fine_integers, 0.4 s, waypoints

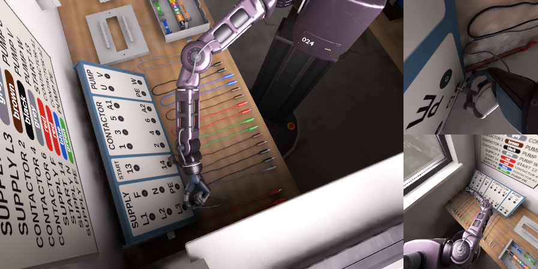R 698 -135 80, 99 13 -2, -12 79 -60, 0, tips 14 31 90, 24 49 93, 5 38 53, -8 37 46, -19 35 42. Base. Camera 760 -110 958, -32 -11 -94, -43 90 4
69800,-13538,7976,-6103,14879,-3952,0,1394,3095,8988,2400,4924,9277,535,3764,5270,-834,3662,4640,-1868,3483,4220,0,0,0

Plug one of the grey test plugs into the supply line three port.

69821,-13966,7976,-6178,14816,-4000,18,1828,4656,8085,1884,3379,8051,533,3762,5279,-858,3654,4629,-1792,3539,4239,1,-10,-9
